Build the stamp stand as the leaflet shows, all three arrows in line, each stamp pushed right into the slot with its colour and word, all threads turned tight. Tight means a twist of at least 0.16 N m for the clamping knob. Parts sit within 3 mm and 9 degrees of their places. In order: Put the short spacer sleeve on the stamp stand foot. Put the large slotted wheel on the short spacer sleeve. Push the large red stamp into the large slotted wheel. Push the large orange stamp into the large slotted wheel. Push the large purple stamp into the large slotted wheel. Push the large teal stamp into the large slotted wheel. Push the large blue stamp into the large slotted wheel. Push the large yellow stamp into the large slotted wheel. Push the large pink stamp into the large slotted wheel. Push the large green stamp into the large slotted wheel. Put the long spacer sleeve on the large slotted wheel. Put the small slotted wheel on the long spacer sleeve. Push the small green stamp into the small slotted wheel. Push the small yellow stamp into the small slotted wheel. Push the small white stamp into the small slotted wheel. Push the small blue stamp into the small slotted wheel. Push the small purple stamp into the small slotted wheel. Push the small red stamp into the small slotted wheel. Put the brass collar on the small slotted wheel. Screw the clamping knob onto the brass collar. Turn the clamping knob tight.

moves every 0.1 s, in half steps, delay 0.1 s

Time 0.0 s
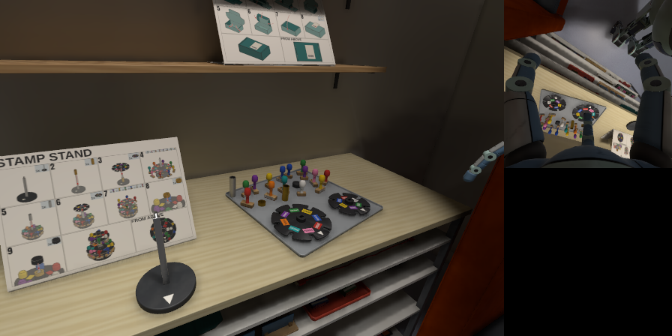C524 R628550352501600500412500453142t500418647i571541647m429541647e579477282

hold
R500496500
R500484500e500484500
R500468500e502466499
R499454503e502456499
R499446503e501456497
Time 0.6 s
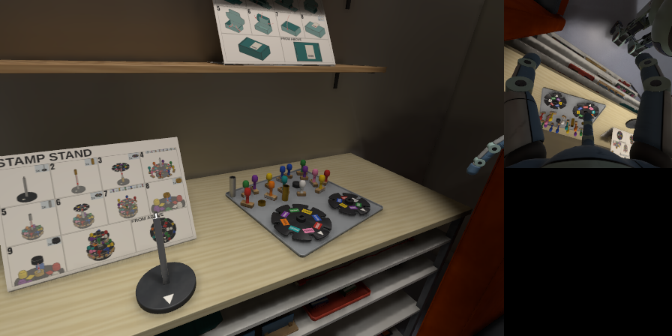C524 R628544352501600500412501453142t500418647i571541647m429541647e579471282

R500450500e501456497
R500458500e502456499
R499458503e502454499
R499458503e502452499
R500462500501500502500e502452499
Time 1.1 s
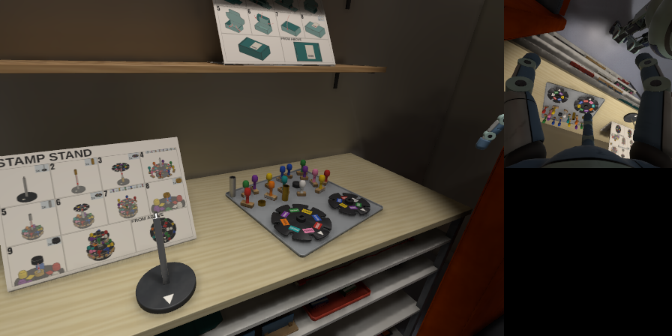C524 R628530353501600500412501453142t500418647i571541647m429541647e579458281

R500464500e504452499
R500474500500500500500e504452499
R501490497499500498500e502468499
hold
hold
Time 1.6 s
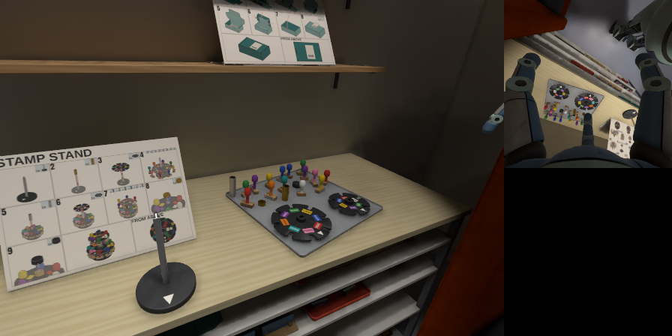C524 R628525353501600500412500453142t500418647i571541647m429541647e580449281

R502498495500500500500
hold
hold
B502498502
B507493505
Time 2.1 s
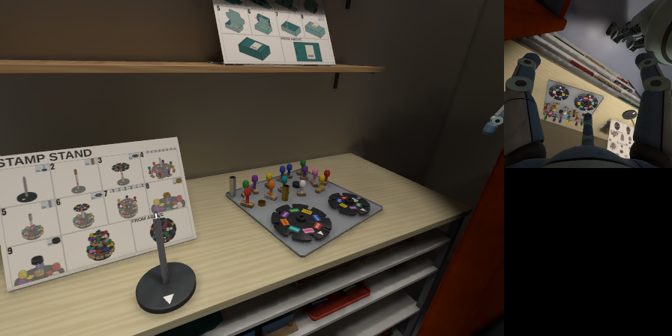C524 R628525353501600500412500453142t500418647i571541647m429541647e580449282

B513487510
B519480515
B523475519
B527471522
B530469525
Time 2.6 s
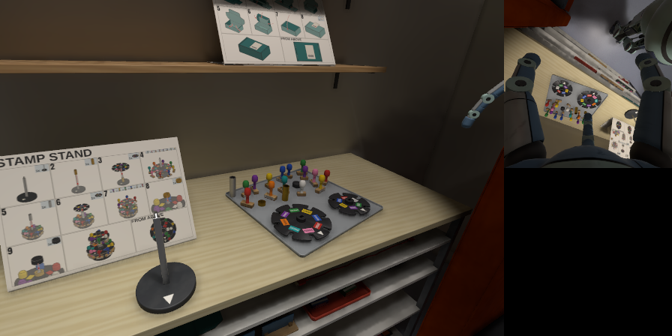C524 R628525370501600500415500447142t500418647i571541647m429541647e584449297

B532468526
B533467526
B532467526
B530469525
B527472522
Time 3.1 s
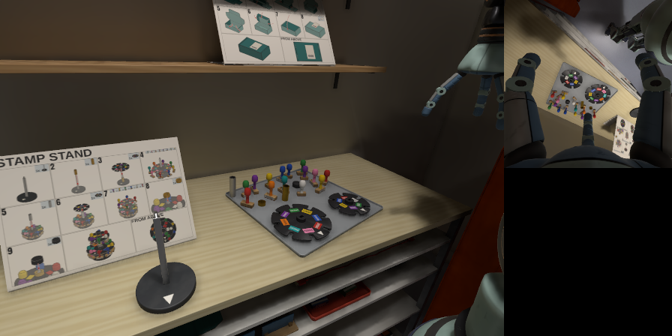C524 R624525400501600500421500439142t500418647i571541647m429541647e588449322

B522477518
B517482514
B512487510
B507493506
hold
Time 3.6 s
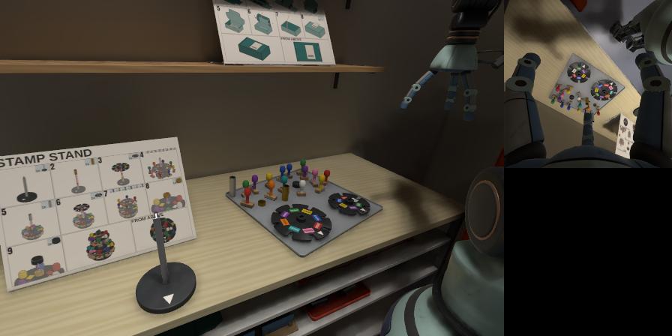C524 R621525414501600499424500435142t500418647i571541647m429541647e588449334

hold
hold
hold
hold
hold
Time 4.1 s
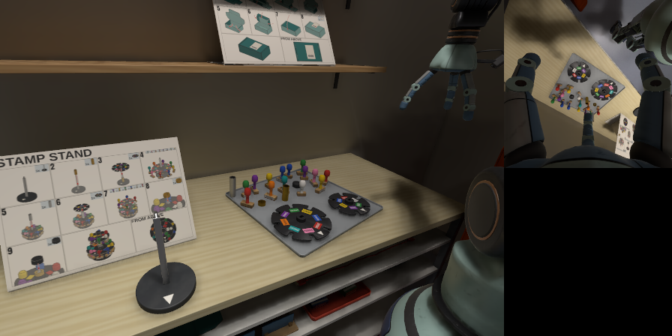C524 R621525414501600500424500435142t500418647i571541647m429541647e588449334

hold
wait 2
R494486502t500505500i495497500m505497500
R485474506t500512500i490494500m510494500
R464468513t500511500i490494500m510494500
R446470520t500509499i491495499m509495499
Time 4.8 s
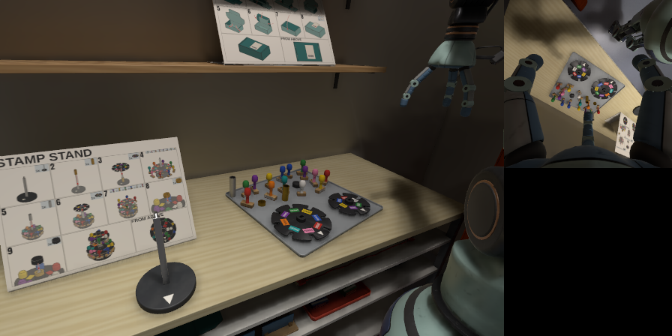C524 R618521415501600500424500435129t500427647i563536647m437536647e588449334

R433484527500502500500t500506500i491495500m509495500
R426504530500504500500t500505500i490495500m510495500
R423522529498506501500t500506500i491495500m509495500
R426536526499508503500t500507500i493496500m507496500
R431548526501510502500t500508500
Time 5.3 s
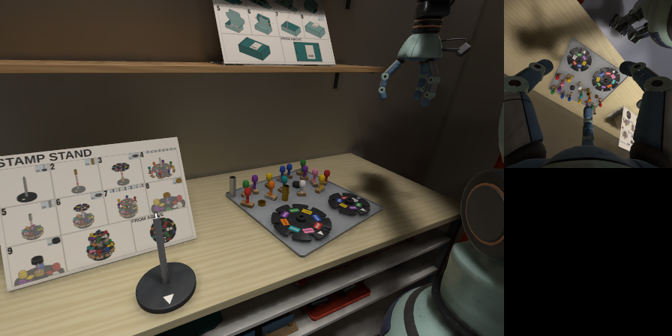C524 R599522422501600499421501438101t500438647i549528647m451528647e585450338

R433552525501510502500t500508500i496497500m504497500
R436554524501512502500t500508500i496498500m504498500
R438556523501512502500t500508500i496498500m504498500
R438558523500512500500t500508500i496498500m504498500
R440560523500512500500t500504500i496497500m504497500
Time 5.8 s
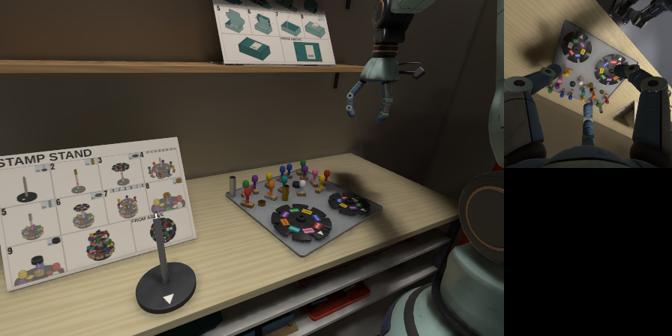C524 R581537429501600499415500447084t500451647i543525647m457525647e581453347

R442560522501512502500t500505500i496497500m504497500
R442560522501512502500t500505500i496497500m504497500
R442562522500514500500t500505500i496498500m504498500
R443562524500514500500t500505500i495498500m505498500
R443562524501512502500t500505500i495498500m505498500
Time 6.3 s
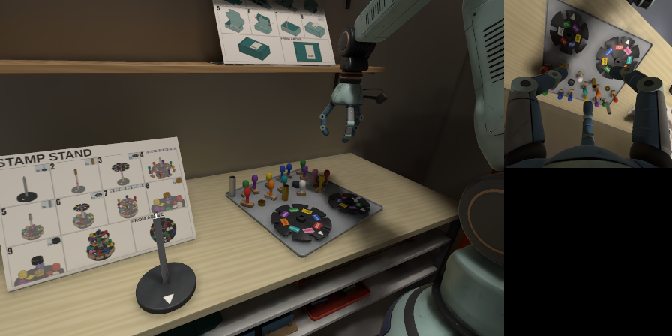C524 R564554435501600499409500458069t500458647i537521647m463521647e576459358

R444562521501512502500t500505500i495497500m505497500
R446562520500512500500t500504500i495497500m505497500
R446564520500512500500t500504499i495497499m505497499
R444566521501510502500t500516495i481489493m519489493
R446566520501510502500t500505500i496497500m504497500
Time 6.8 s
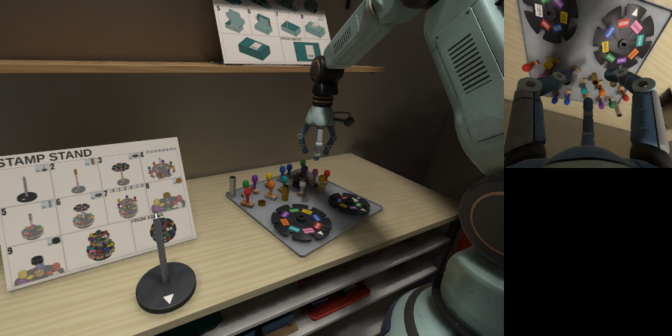C524 R549571441501600498405500469052t500466646i529517646m471517646e568469370

R448566520500510500500t500500501i501500501m499500501
R449566519500508500500t500503500i495497500m505497500
R454570520502508499500t500502501i499499501m501500501
R463566514503506501500t500507498i492495497m508495497
R476554509501504502500t500500501i501501501m499501501
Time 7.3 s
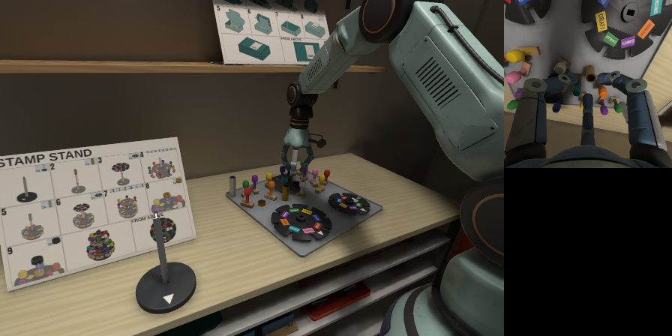C524 R535590447501600498403501477034t500474646i521512645m479512646e559482380

R489538504t500506498i492495497m508495497
R496520501t500497501i503502502m497502502
R500506500t500498501
hold
hold
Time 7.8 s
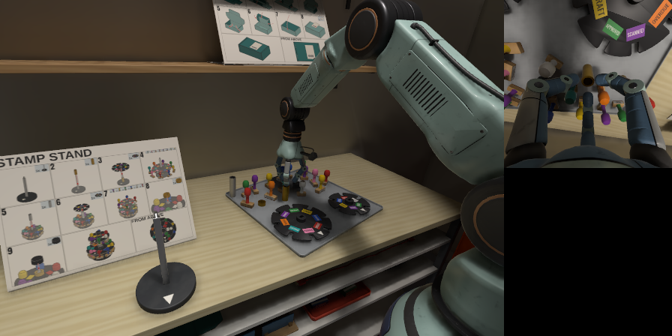C524 R532597448500600498403500478033t500475646i521512646m479512646e558485382

R500510500
R500522500i499500500m501500500
R500532500503500501500t500503499i495497498m505497498
R500536500t500502500i498499500m502499500
R500532500t500503499i496498499m504498499
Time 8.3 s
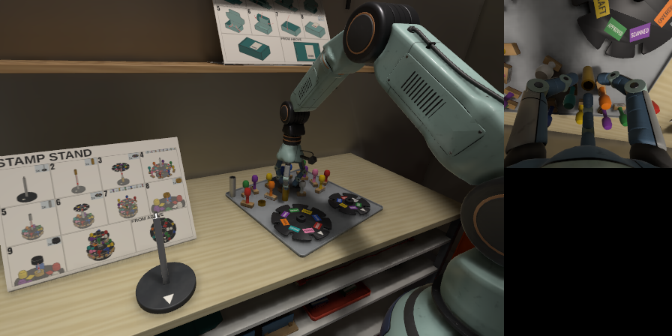C524 R532603448500600499403500478030t500476646i519511646m481511646e557488384

R500524500t500507497i491495496m509495496
Rt500511495i486492493m514492493
R500504500t500498502i504502502m496502502
Rt500496502i503502502m497502502
Rt500502500i496498499m504498499
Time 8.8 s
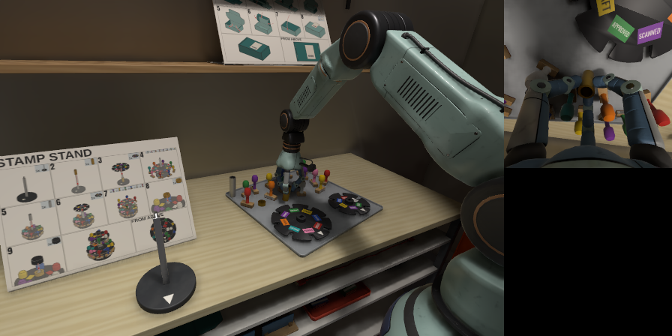C524 R532607448500600499403500478023t500479645i516509645m484510645e557489385

Rt500509496i487493494m513492494
Rt500511496i486492493m514491493
Rt500510496
Ri488493494m512494494
hold
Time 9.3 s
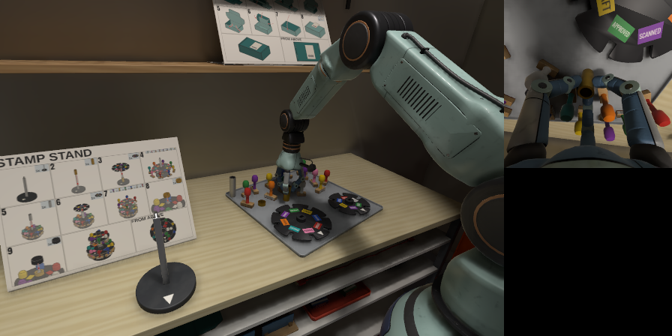C524 R532607448500600499403500478018t500481645i514508644m486508645e557489385

hold
R495486491
R486472480
R470458460
R455446444
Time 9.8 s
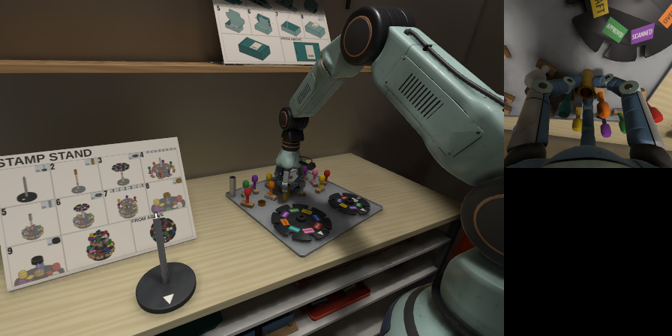C524 R530603445500600499403500478018t500481645i514508645m486508645e556485381

R446436431
R441432424
R438432421
R437432419
R437434419
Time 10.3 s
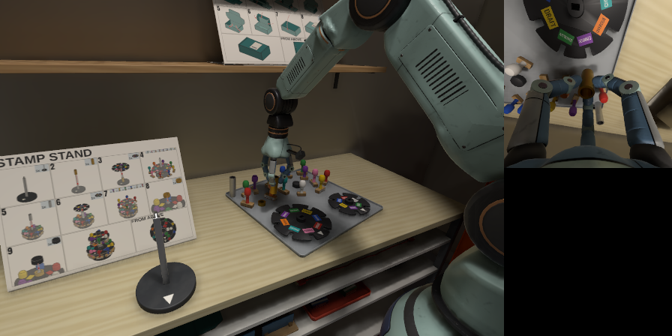C524 R515585425500600500403500478018t500481645i514508645m486508645e552470364

R437434417
R437436419
R435436418
R434440420
R434440420
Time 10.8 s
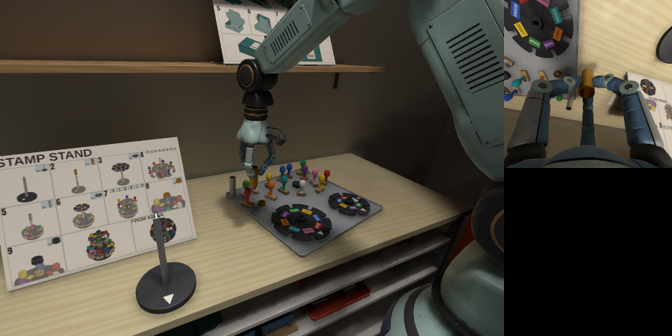C524 R497567402500600500403500478018t500481645i514508645m486508645e552462348

R431440419
R430442417
R430446417
R427450414
R424460413
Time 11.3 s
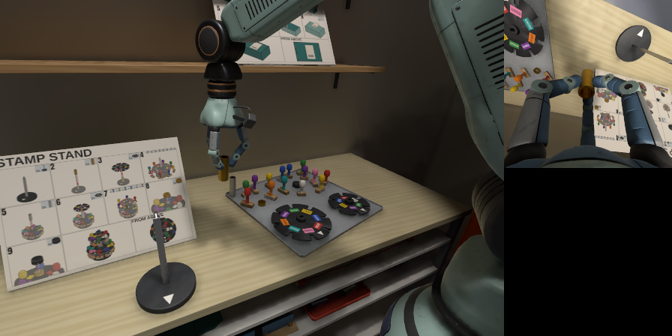C524 R478551379500600500402500478018t500481645i514508645m486508645e548459338

R422472412
R424488413
R428506416498498501500
R442522432
R461534453498500501500
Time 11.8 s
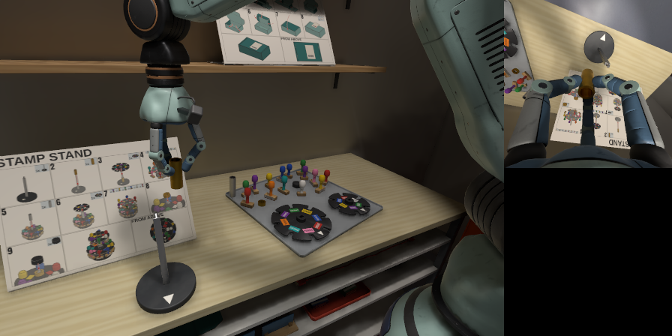C524 R457548355500600500403500477018t500481645i514508645m486508645e537464332

R477536474
R490530491
R497516497
hold
R502500499
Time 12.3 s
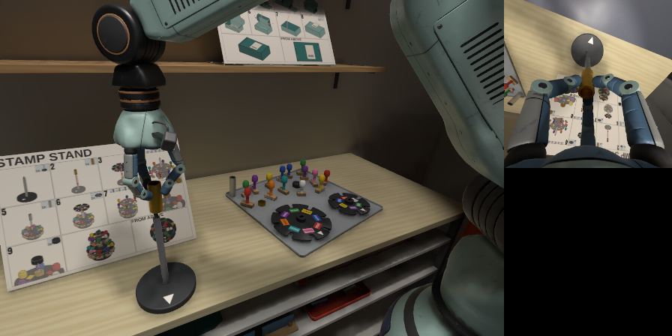C524 R453555350500600499403500477018t500481645i514508645m486508645e534466331

hold
hold
hold
R489500506t500507497i490494495m510495495
R478498515t500506498i492495496m508496497
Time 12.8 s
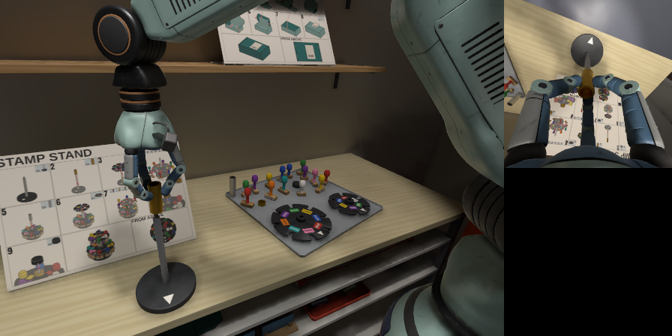C524 R452555351500600499403499477018t500481645i514508645m486508645e533467331

R467494521t500505498i493496496m507497497
R460486524499500498500t500504498i494496497m506497497
R461478526i495497498m505497498
R462472525t500503499m505498498
R469464520497500499500i496498498m504498498
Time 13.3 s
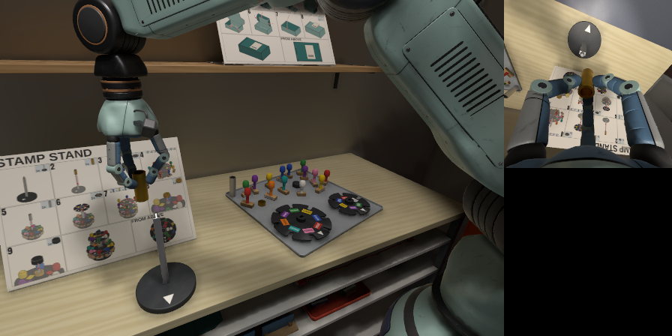C524 R442550357501600499403501478019t500480645i514508645m485508645e525475335

R480460514
R500458504
R517460494497500499500
R532474482t500503499
R538496475
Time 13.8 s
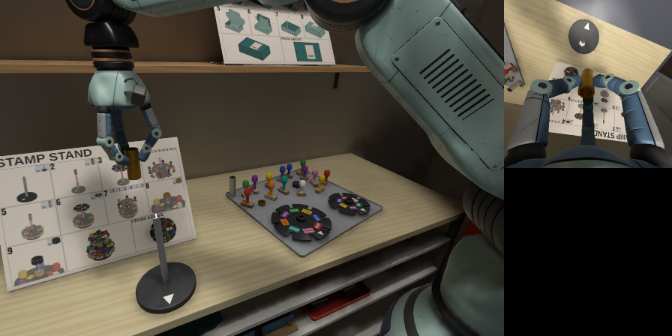C524 R445540356502600496403501478020t500480646i514508645m485508645e526474335

R535516474499500498500m503498499
R528532479497500497500
R520544486
R514548491
R509546495499502498500
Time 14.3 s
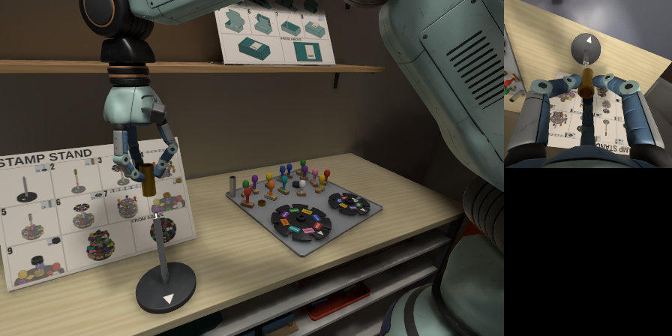C524 R451549352503600495403502477020t500480646i514508645m485508646e531469333

R505542496
R502534499
R500526500
R500524500
R500524500
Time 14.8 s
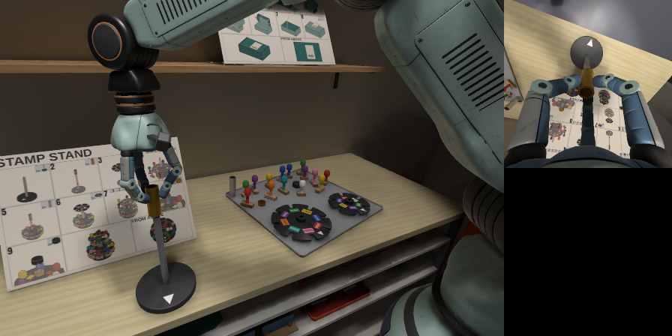C524 R451558351504600495402503478020t500480646i514508645m485508646e529470333

R500524500
R500528500
R500542500502500499500i497498499m505499498
R499552498508500499500
R500550496518500496500
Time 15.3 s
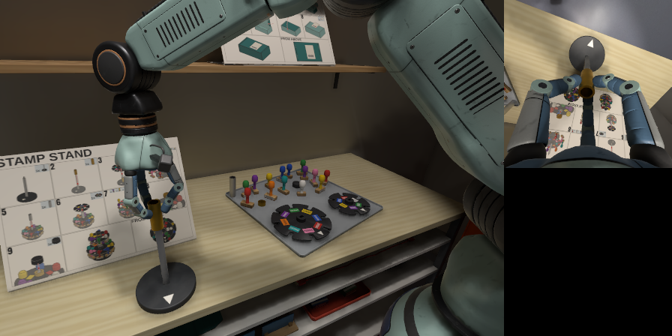C524 R451568351504600497402504478020t500480646i515508645m485509645e526473333

R500544496524498495500i496497498m504498498
R500538494528498496500t500502499
R500534494530500495500m503497498
R500532496531500492500i496498498
R499532496531498492500t500503499
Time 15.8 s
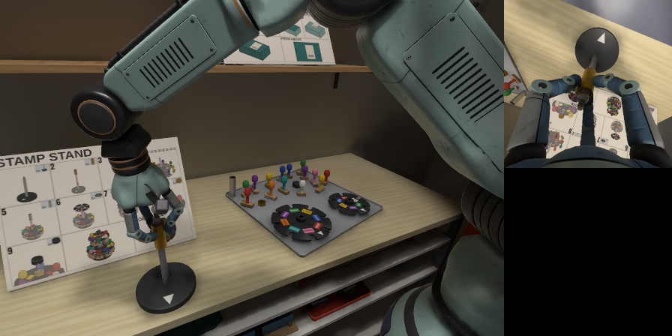C524 R451579351510597523403514480020t500480646i514508645m485509645e521477327

R500534494529498493500m505498498
R500536494530500495500t500502499i498499499m504499498
R500544496528500496500i499500500
R499552496522500496500
R499560498514500497500t500503499i498499500m506497498
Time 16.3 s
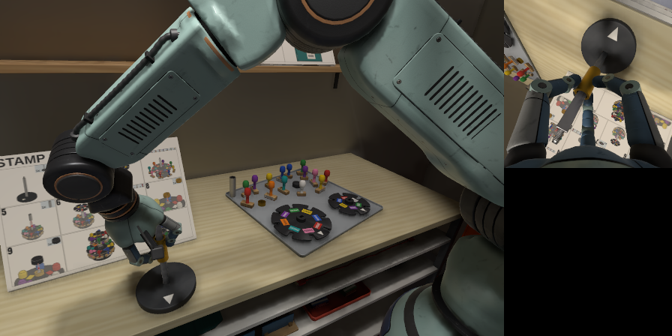C524 R451590350514587547404524484021t500479646i514508644m484509646e513485320

R500562500
R500556500
R502548499m506497497
R502534499
R500520500t500503499m504498498
